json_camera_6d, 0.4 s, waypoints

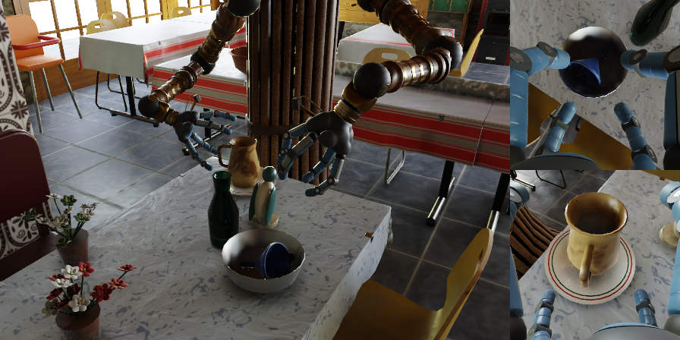R -126 -103 1631, 89 44 13, -37 85 -37, 195, tips 0 -107 179, 107 0 179, 0 107 179, -108 0 179. L 103 12 1098, -57 75 33, -58 -65 49, 90, tips 0 56 179, 55 0 179, 0 -54 179, -55 0 179. Camera 816, 0 -89 -45
{"right": {"position": [-0.126, -0.103, 1.631], "rotation": [0.276, -0.282, -0.919, -0.369, 0.851, -0.372], "gripper": 0.195, "thumb": [0.000, -0.107, 0.179], "index": [0.107, 0.000, 0.179], "middle": [0.000, 0.107, 0.179], "ring": [-0.108, 0.000, 0.179]}, "left": {"position": [0.103, 0.012, 1.098], "rotation": [-0.580, -0.088, -0.810, -0.583, -0.650, 0.488], "gripper": 0.090, "thumb": [0.000, 0.056, 0.179], "index": [0.055, 0.000, 0.179], "middle": [0.000, -0.054, 0.179], "ring": [-0.055, 0.000, 0.179]}}

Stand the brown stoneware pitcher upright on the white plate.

{"right": {"position": [-0.154, -0.164, 1.603], "rotation": [0.275, -0.285, -0.918, -0.365, 0.853, -0.373], "gripper": 0.195, "thumb": [0.000, -0.107, 0.179], "index": [0.107, 0.000, 0.179], "middle": [0.000, 0.108, 0.179], "ring": [-0.108, 0.000, 0.178]}, "left": {"position": [0.103, 0.012, 1.098], "rotation": [-0.580, -0.088, -0.810, -0.583, -0.650, 0.487], "gripper": 0.091, "thumb": [0.000, 0.056, 0.179], "index": [0.055, 0.000, 0.179], "middle": [0.000, -0.055, 0.179], "ring": [-0.055, 0.000, 0.179]}}
